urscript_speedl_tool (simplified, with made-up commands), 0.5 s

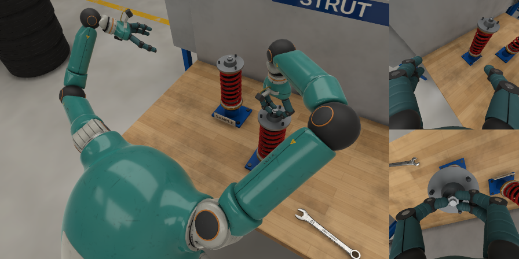R 172 758 672, 1 100 -1, -64 1 77, 11, tips 0 -18 129, 12 10 131, -12 11 132. L -260 693 1050, 76 61 21, 26 1 -96, 118, tips 0 68 145, 12 -67 146, -12 -67 147. Base. Camera 1076, -9 77 63, 99 12 0

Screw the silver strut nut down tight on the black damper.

right: speedl(in_tool([0.001, 0.002, -0.001, 0.00, 0.00, 0.00]), a=5)
right: rq_move(191)
right: set_thumb([0.000, -0.019, 0.002])
right: set_index([0.000, 0.035, 0.000])
right: set_middle([0.000, 0.031, 0.001])
left: speedl(in_tool([0.000, 0.000, 0.000, 0.00, 0.00, 0.00]), a=5)
left: rq_move(17)
left: set_thumb([0.000, 0.000, 0.000])
left: set_index([0.000, 0.000, 0.000])
left: set_middle([0.000, 0.000, 0.000])
set_base([0.000, 0.000, 0.000])
